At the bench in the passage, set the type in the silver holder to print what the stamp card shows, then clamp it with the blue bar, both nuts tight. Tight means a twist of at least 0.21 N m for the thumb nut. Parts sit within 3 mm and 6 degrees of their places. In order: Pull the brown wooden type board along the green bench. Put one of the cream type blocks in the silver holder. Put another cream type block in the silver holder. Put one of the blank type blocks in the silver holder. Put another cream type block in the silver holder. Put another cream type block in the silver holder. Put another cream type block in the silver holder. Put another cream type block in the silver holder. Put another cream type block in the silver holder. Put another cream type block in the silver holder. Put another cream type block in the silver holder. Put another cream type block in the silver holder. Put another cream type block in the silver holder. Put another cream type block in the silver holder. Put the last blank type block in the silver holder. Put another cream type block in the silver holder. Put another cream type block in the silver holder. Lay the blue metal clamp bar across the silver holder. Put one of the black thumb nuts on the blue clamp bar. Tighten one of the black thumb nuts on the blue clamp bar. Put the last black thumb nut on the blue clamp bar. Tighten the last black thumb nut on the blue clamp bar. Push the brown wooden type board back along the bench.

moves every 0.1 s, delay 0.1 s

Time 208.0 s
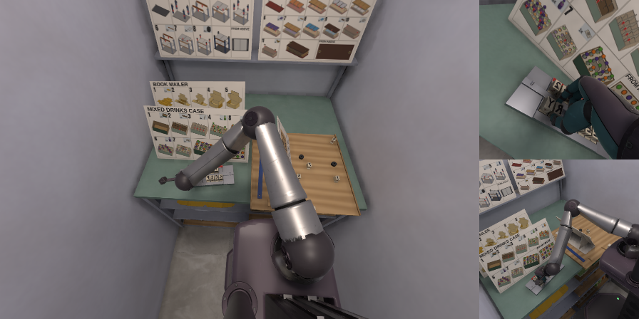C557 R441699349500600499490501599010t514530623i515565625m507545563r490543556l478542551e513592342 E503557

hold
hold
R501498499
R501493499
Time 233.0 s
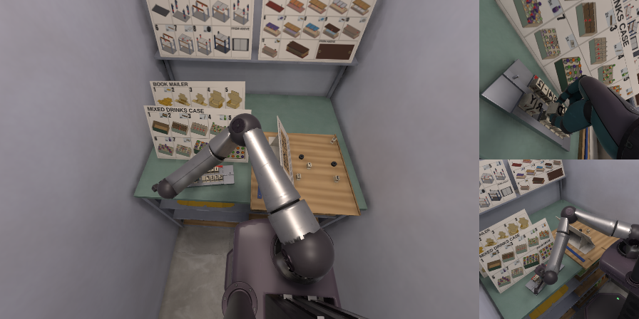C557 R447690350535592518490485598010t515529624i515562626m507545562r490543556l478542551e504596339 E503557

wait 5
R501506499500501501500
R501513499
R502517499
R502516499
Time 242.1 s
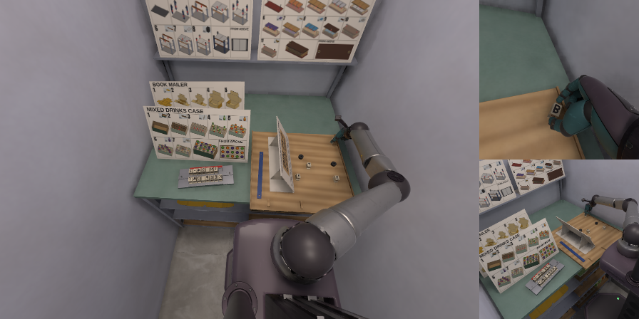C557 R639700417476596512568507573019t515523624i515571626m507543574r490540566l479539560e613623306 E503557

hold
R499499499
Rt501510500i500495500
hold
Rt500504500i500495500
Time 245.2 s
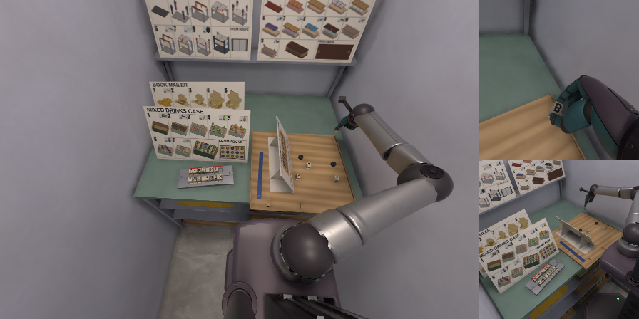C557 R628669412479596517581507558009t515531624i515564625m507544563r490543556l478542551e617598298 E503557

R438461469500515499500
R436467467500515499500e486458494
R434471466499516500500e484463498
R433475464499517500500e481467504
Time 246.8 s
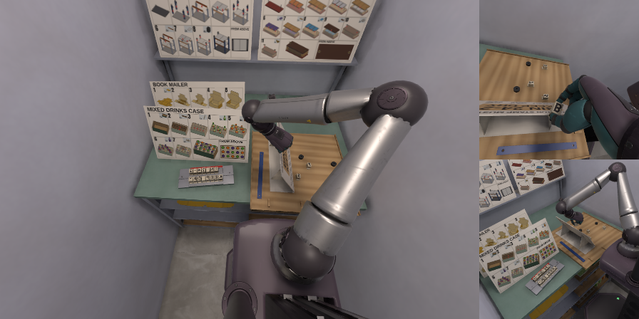C557 R540647363514596522586499449009t515531624i515564625m507544563r490543556l478542551e571557321 E503557

R428525487497532499500
R427528494497530500500
R427530499498528500500
R428533504498525500500
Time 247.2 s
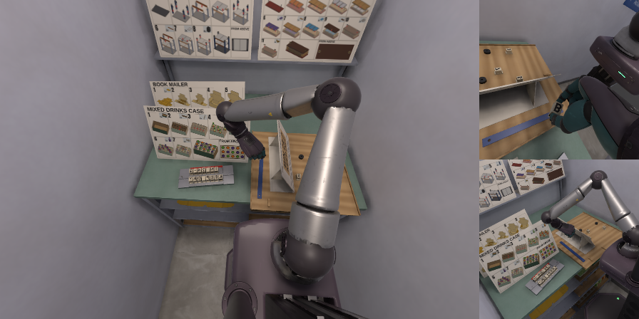C557 R516656357524596512560495420009t515531624i515564625m507544563r490543556l478542551e551566334 E503557

R430535508498523500500
R433538512498521500500
R437540514499519500500e452561516
R446541514499516500500
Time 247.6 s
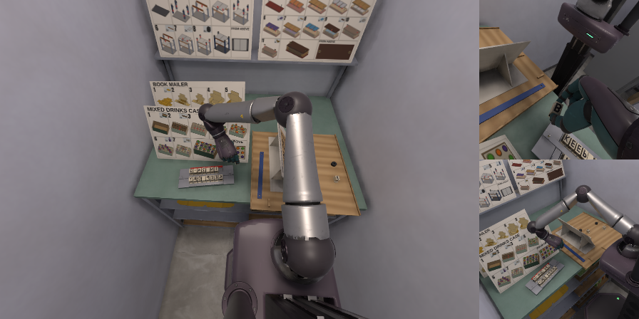C557 R492667359527596502534493406009t515531624i515564625m507544563r490543556l478542551e533582343 E503557

R456541512499514501500
R469539509500511501500
R480534506501509501500
R489526503
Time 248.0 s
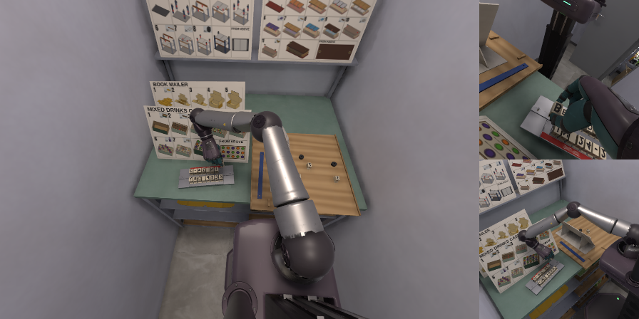C557 R475682364528596496516491402009t515531624i515564625m507544563r490543556l478542551e519602345 E503557

R495517501500503501500
R498509500
R500503499
R501500499501500501500t501519494
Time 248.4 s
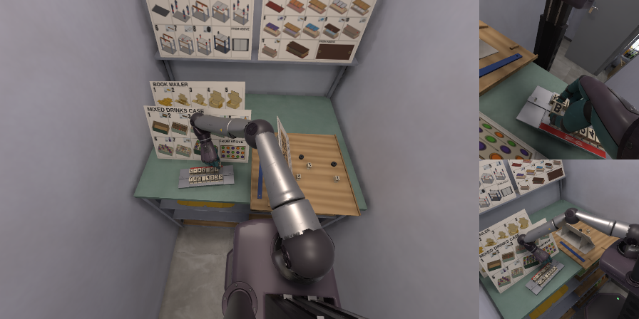C557 R472689365527596494511491401009t515531624i515564625m507544563r490543556l478542551e515608345 E503557

hold
hold
R503508499
R504516499500501500500
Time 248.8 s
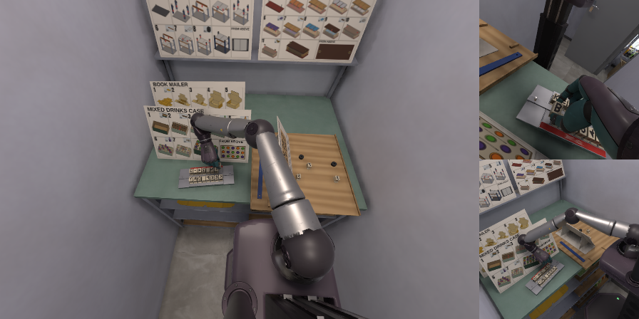C557 R472689365527596495511492401009t515531624i515565625m507544563r490543556l478542551e516608345 E503557

R504520499
R503517499
R501511499
R501508499
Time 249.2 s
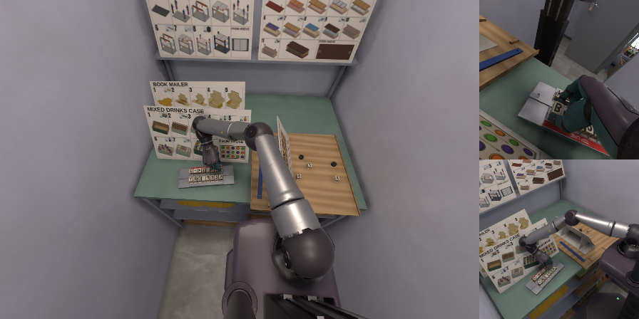C557 R473695365527596494510491401009t515531624i515565625m507544563r490543556l478542551e515612345 E503557

R501505499
R501504499
R501503500
hold
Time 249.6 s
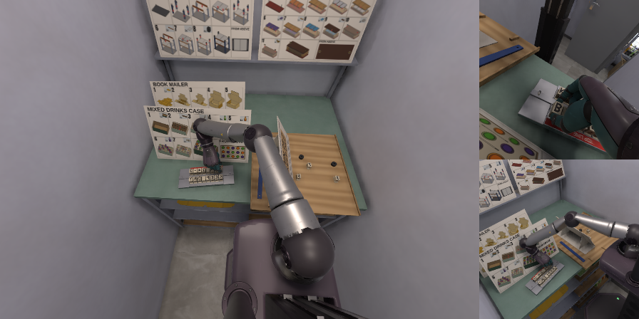C557 R473698365527596495510492401009t515531624i515565625m507544563r490543556l478542551e515614345 E503557

R501501500503500500500
R501501498506500501500
R501502496509500501500
R502502496510500501500
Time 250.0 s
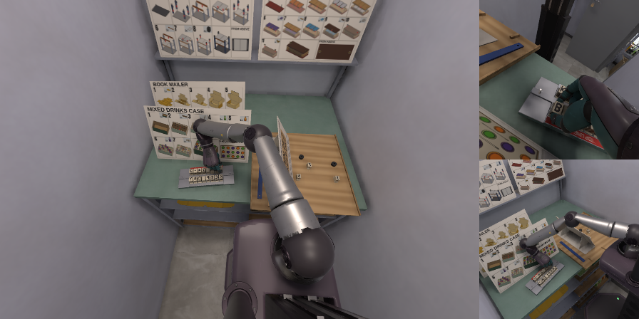C557 R473699365527596497510494401008t515532624i515565625m507544563r490543556l478542551e515613345 E503557

R501501496508500501500
R501500496505500501500
R501500497
hold
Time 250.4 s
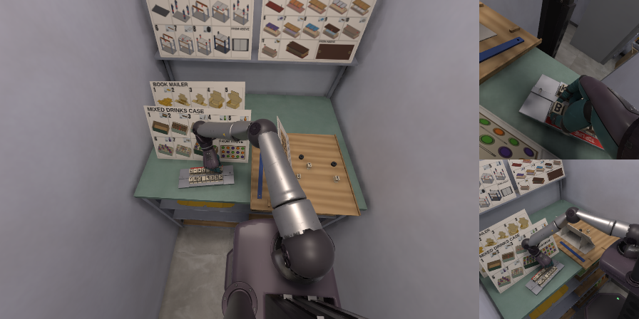C557 R473700365525596507510504401008t515532624i515565625m507544563r490543556l478542551e519608346 E503557

hold
Rt501513496i502487496
Rt501504499i501495499
Rt500499500i500501500
Rt500497500i500503500
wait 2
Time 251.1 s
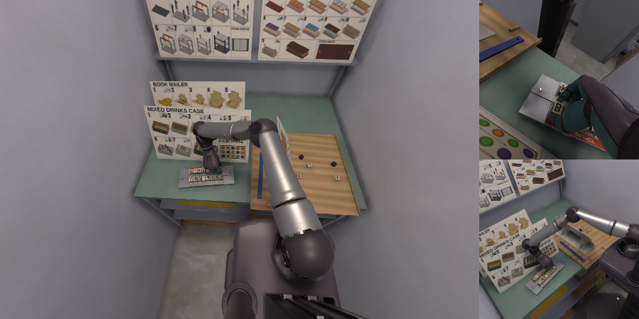C557 R473700364525597507510505401012t515529624i515567625m507544563r490543556l478542551e519608346 E503557

R501498499i500501500
R501495499
R501490499
R501481499
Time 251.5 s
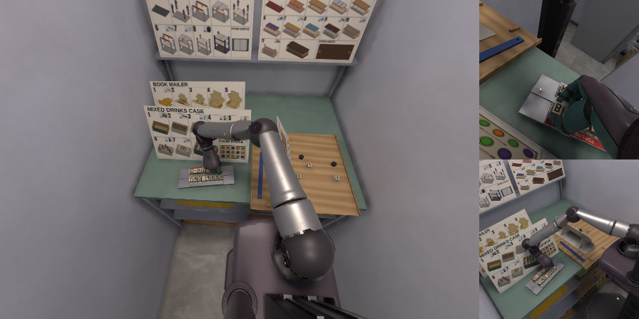C557 R473699364525597507510505401013t515528624i515568625m507544563r490543556l478542551e519607346 E503557

R501473499t500498500i500499500m500499505r500498504l500498504
R501464499m500500506l500499503
R501460499t500498500m499500506r500498507l501498506
R501464499m499500502r500500504l501500503
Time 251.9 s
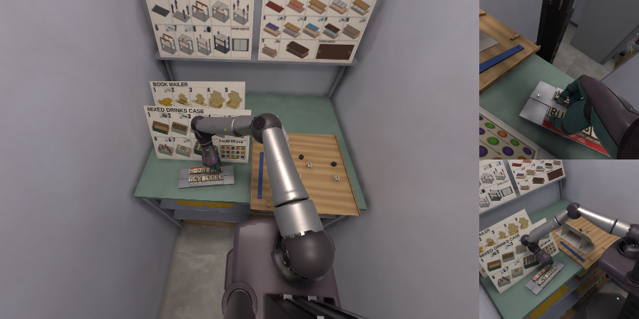C557 R473690364525597507510505401015t515527624i515568625m507544568r490541559l478540554e521602346 E503557

R501474499m500500502r500500504l500500503
R501486499i500501500m500500502l500500502
Rr500500502
Rm500500502r500500502
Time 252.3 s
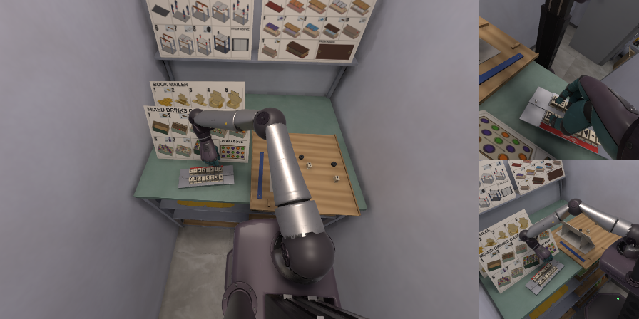C557 R473681364525597507510505401015t514526624i515569625m506544571r490541564l478540558e522596345 E503557

Ri500499500m500500502l501500501
Ri500499500m500500502r500499501
Rm500500502
hold
R502499499
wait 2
R502499499
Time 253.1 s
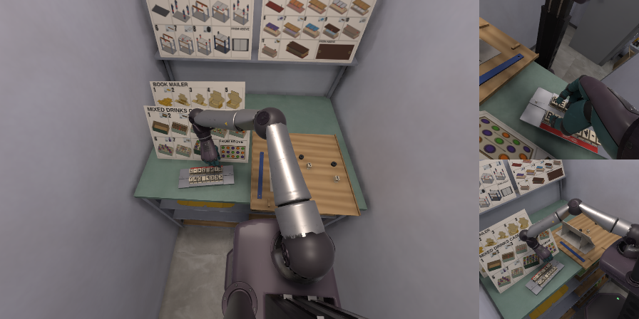C557 R473681364525597507510505401015t514526624i515568625m507543574r490540566l479540559e523596345 E503557

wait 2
Rt501498501i500502501
Rt500490502i499511502
Rt500478502i499522501
Rt500469499i500531498
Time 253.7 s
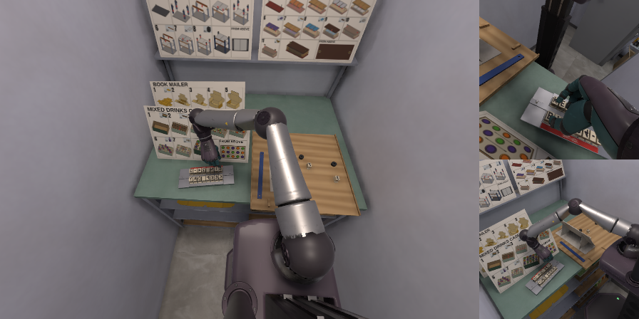C557 R474681364525597507510505401020t515523625i515572627m507543574r490540566l479540559e523596345 E503557

Rt501472497i501524497
Ri501514497
Rt500492498
hold
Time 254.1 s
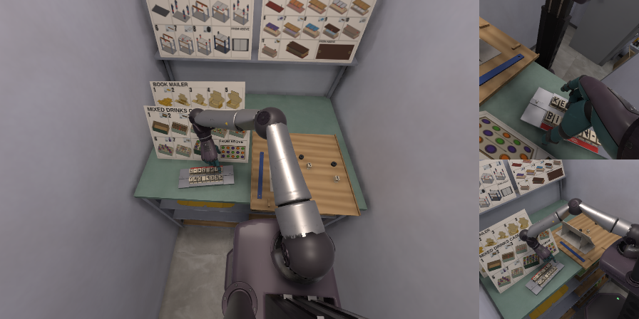C557 R474681364525597507510505401069t515490624i515604624m506544574r490540566l479540559e523596345 E503557

hold
hold
R501499498501497500500t500516501i500489501
R502498498501493500500t500517500
R505497499500486501500t500514497i500487499
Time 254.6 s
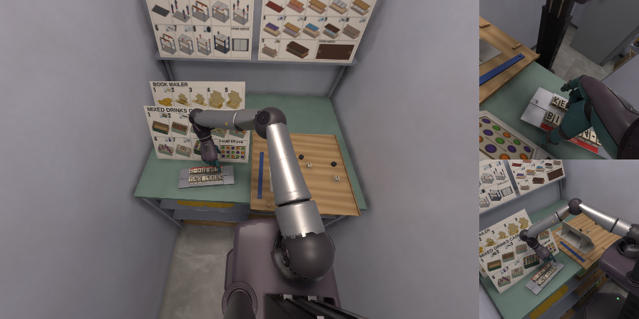C557 R474681364525596508512505401060t515496624i515598625m506544574r490540566l479540559e523596345 E503557

R510496501500480502500t500509492i500487489
R520496502499472503500t501511485i501486483
R530498502498466504500t501511486i501489485
R541502500497462504500t501511491i501490493
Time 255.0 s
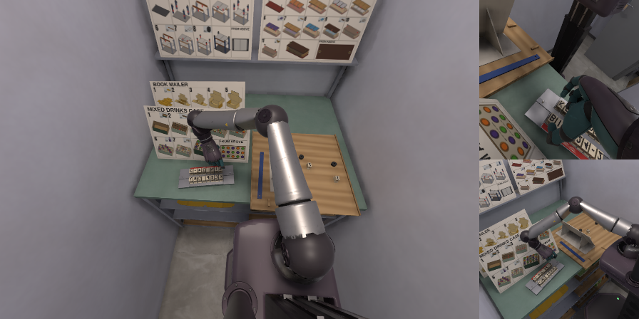C557 R478680365520597514537505407034t516513613i516579611m506544574r490540566l479540559e523593345 E503557

R548508497496460503500t499501498i499501500
R554513493496460502500t500506498i501495499m500500499r500500499l500500499
R558518490495461502500t501504499i501496499m500500501r500500501l500499500
R561521488493463501500t501504499r500500501
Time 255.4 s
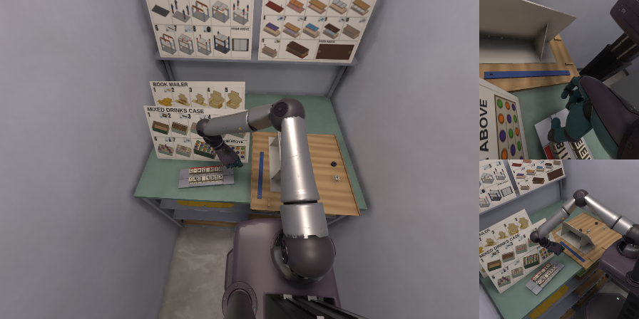C557 R494683365508598516576504435024t516520607i516574608m506544573r490540566l479540559e533587345 E503557

R562523488492466501500i500498500m500500501l500500501
R558522488491470501500t500501500
R552520489492474501500
R542516491493480501500t500502499i501496499m500500499r500500499l500500499
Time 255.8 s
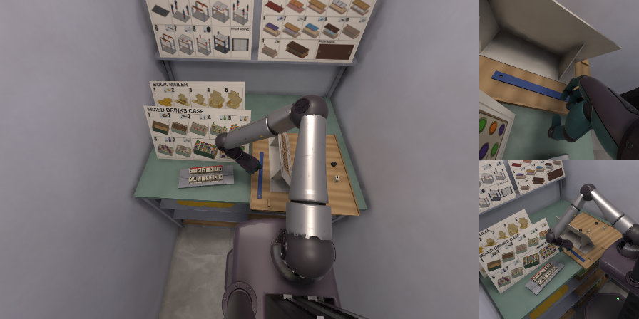C557 R514692361501600508596501470019t517523606i517570607m506543575r490540567l479539560e547583343 E503557

R534513493494485501500t500501500i500499500l501500500
R524509495495490500500i500501500
R516506496497493500500l500500501
R508503498t500499500m500500501
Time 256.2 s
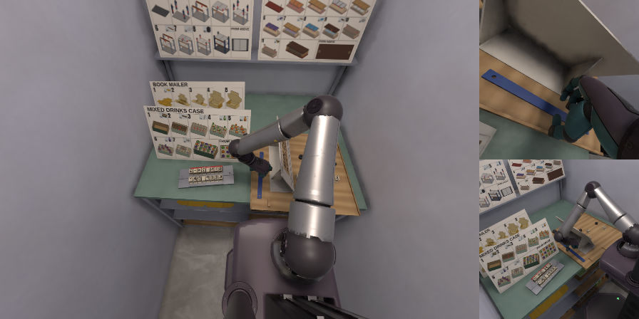C557 R525696359500600501599500488017t517525606i517569607m506544574r490540566l479539559e556582341 E503557

hold
hold
hold
R501509500
R501517501499501500500
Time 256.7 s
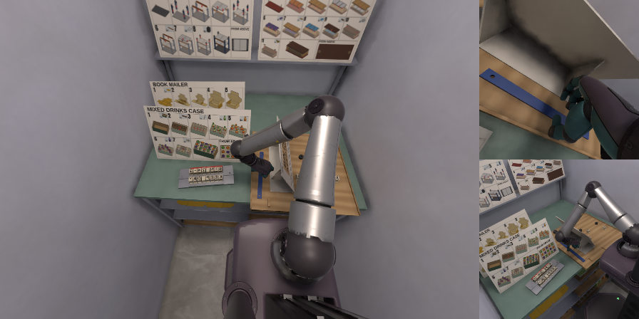C557 R527697358500600500600500490018t517524606i517570607m506543575r490540566l478539560e557582341 E503557

R501523501
R501521501
R500518499
R500514499
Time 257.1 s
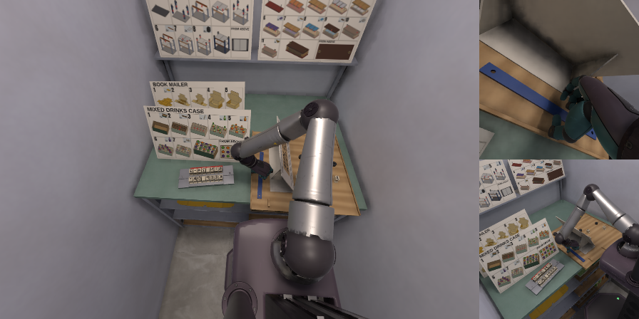C557 R527704359500600499599500490018t517524606i517570607m506543575r490540566l478539560e556587343 E503557

R501509499
R501506499
hold
hold
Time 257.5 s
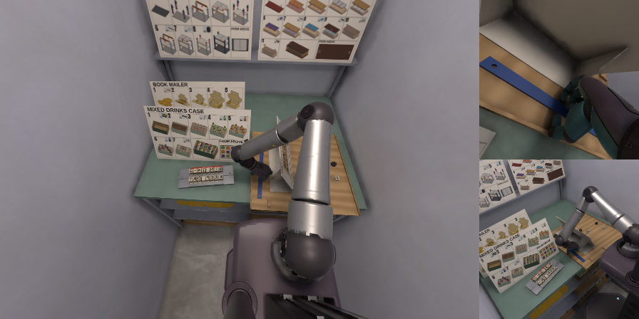C557 R527707359499600500599500490019t516524606i517570607m506543575r490540566l478539560e555590344 E503557

Rt501505500i500495500
hold
hold
Ri501495500
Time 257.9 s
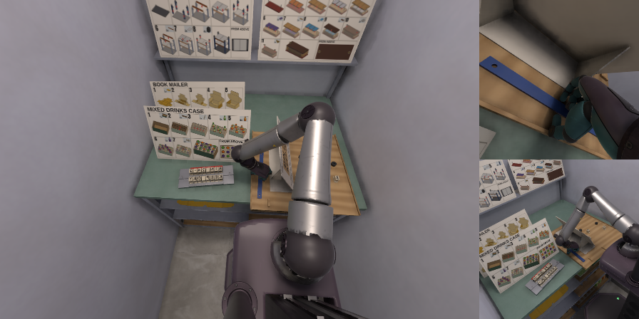C557 R526707359499600500599501490016t516524607i517567607m506543575r490540566l478539560e555590344 E503557

hold
Rt501500500i500499500
Rt501502499i500500499m500500499r500500499l500500499
Rt501505498i500497498m500500497r500500497l501500497
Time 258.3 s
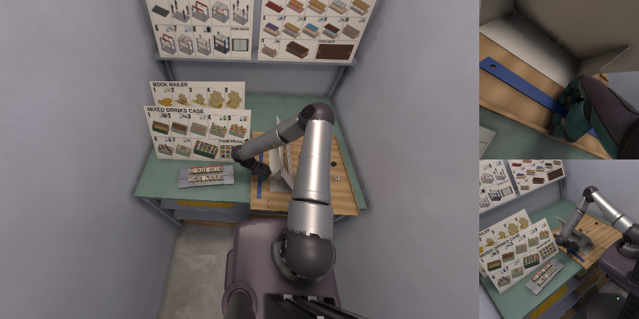C557 R527707359499600500599501490013t517526607i518563608m507543575r490540566l478539560e555590344 E503557

Rt501506498i501495498
Rt501505499m500500497r500500497l501500497
Rt501505499i501495499m500500497r500500497l500500498
Rm500500497l500500498
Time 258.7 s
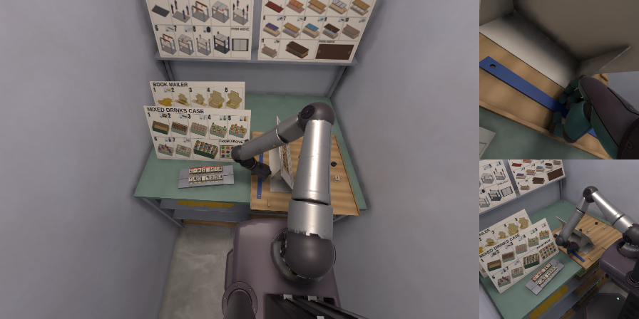C557 R527707359499600500599501490009t517529606i518562607m507544572r490540563l479539557e555590344 E503557

R501503499500500499500m500500497r500500497l501501498
Rm500500497l501501498
Rm500500497r500501497l500501498
hold
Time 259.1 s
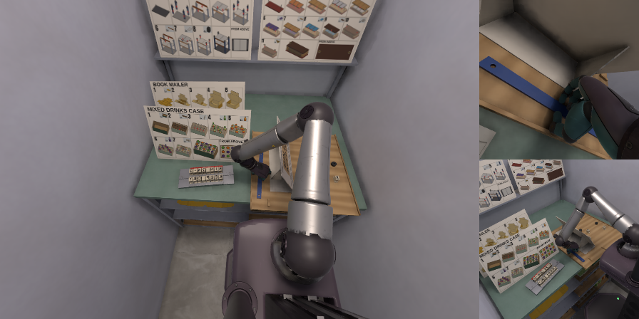C557 R527707359500600500599500490009t517530606i518563607m507544568r490540559l479540554e555590345 E503557

R501502499m500500497l500500498
R501499499
R501497498501500500500m500501498r499501499l500501498
R501494498503500500500
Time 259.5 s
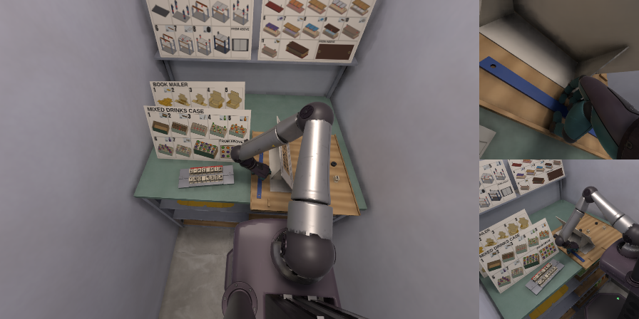C557 R527707359500600500599500490009t517530606i518563608m507544564r490541557l479540552e554590345 E503557

R501490498505500499500i501493497m500501499r500501499
R501486498508500499500t500506497i501492496r500501499
R500483498511500499500
R500480497514500499500
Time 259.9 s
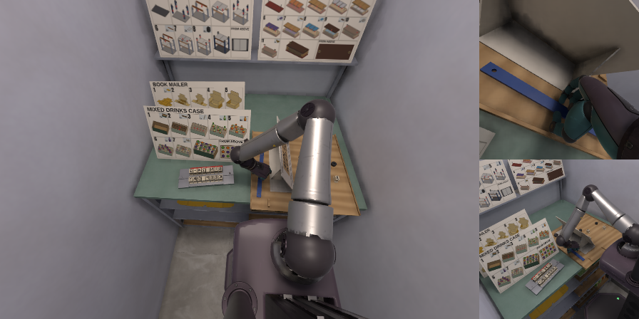C557 R527704359501600507599500490009t518530607i518562608m507545563r490542556l478542551e554587344 E503557

R500476497517500498500
R501472497520500497500
R501470497522500497500e489477492
R501468497523500497500e489479492
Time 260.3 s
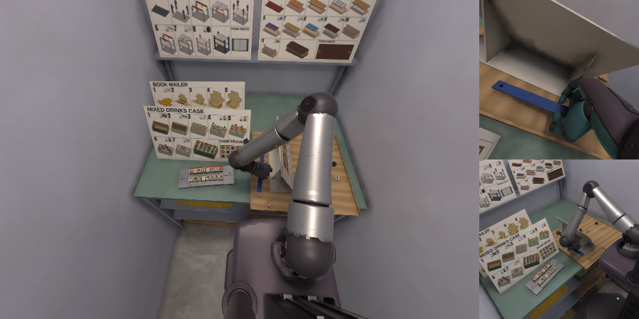C557 R527695359503596528599500490009t518530607i518562608m507545563r490542556l478542551e551579341 E503557

R500469497521500498500e489480492
R500471498518500498500
R500478498513500499500
R501487499
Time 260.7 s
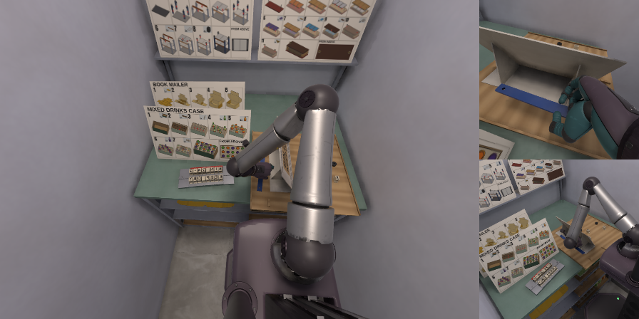C557 R527685360505586550599500490009t518530607i518562608m507545563r490542556l478542551e548572338 E503557

hold
R501498499501500500500
hold
hold
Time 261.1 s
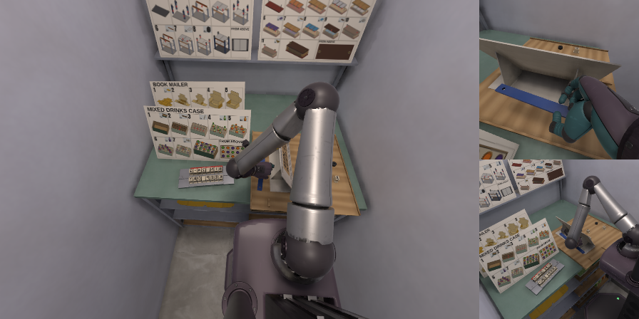C557 R527683360505584554599500490009t518530607i518562608m507545563r490542556l478542551e546570337 E503557

hold
R499498497500498500500
R497495493501496500500
R490489486501493499500
R484483479502490499500
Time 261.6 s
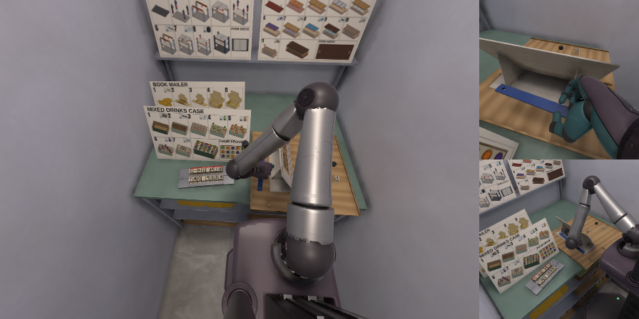C557 R526682359504584554600500492009t518530607i518562608m507545563r490542556l478542551e546569337 E503557

R475478471502486499500
R469475466503483500500
R464475464503480500500
R461476466503478499500e473488491
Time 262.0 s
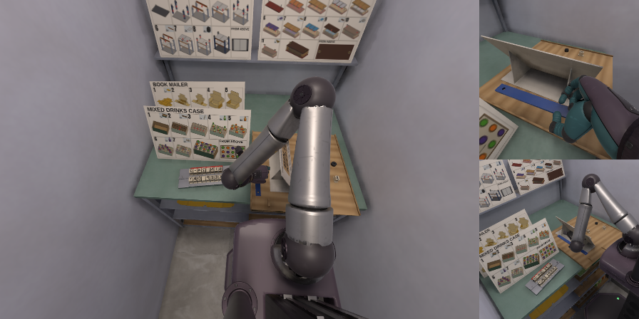C557 R518675350497583556600499507009t518530607i518562608m507545563r490542556l478542551e540564334 E503557

R458481471502475499500
R457488478501472499500t498506497i501492497r500501500
R457497488501469499500
R459505497500468498500
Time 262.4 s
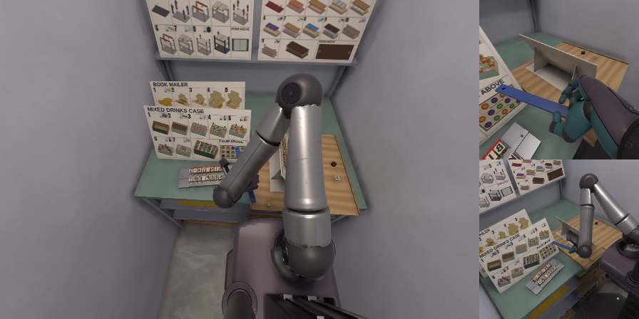C557 R503668340481581555593497536009t518530607i518562608m507545563r490542556l478542551e531560331 E503557

R461512505499468498500
R463517511499468499500
R464520515499467499500
R464521518499467500500e507512509
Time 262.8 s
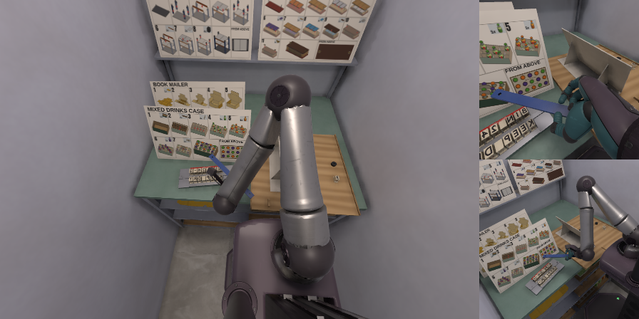C557 R488672340464582544573496568009t516530607i518562608m507545563r490543556l478542551e526562331 E503557

R463522519499467500500e511512510
R463522519498467501500
R464522518498467501500
R467521517498467502500
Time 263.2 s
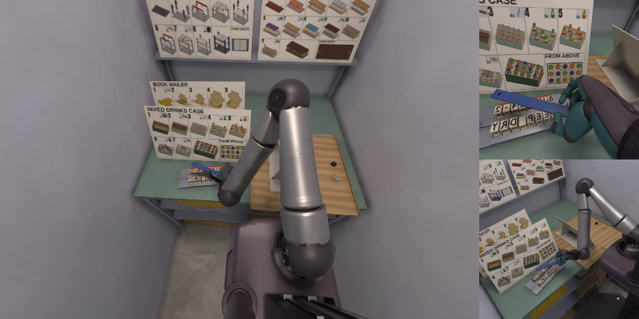C557 R473680346450583525540497592009t516530607i518562609m507545563r490543556l478542551e528566335 E503557

R473520515499470502500
R479519512499473501500
R487517508499478501500
R492514505499482500500
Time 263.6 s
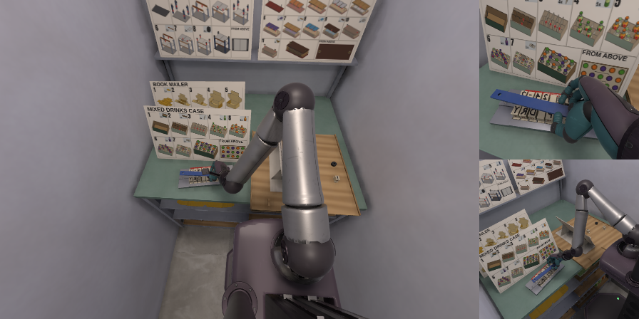C557 R462687350444583503504499600009t516530607i518562609m507545563r490543556l478542551e533571338 E503557

R498510503499488500500
R500506502500492500500t502506497
hold
hold
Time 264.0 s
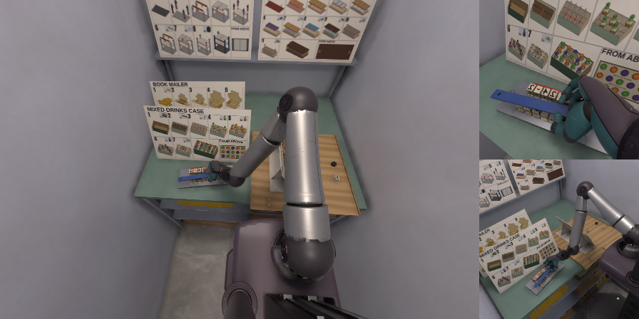C557 R460692351444583492486500599009t516530607i518562609m507545563r490543556l478542551e537575340 E503557

hold
R500503500500503501500
R500507500500506501500
R500511499500506501500
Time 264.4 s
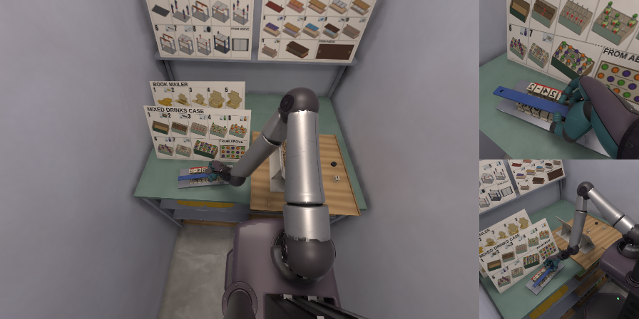C557 R460692352444582492486500599009t517530607i518562608m507545563r490543556l478542551e538576341 E503557

R501511499
R502509499
R501507499
R501505499
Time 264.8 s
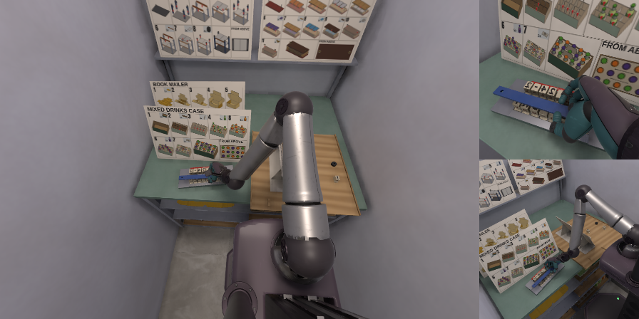C557 R460696352443582495491500600009t517530607i518562608m507545563r490543556l478542551e536580343 E503557

R500504499
R501502499
hold
hold
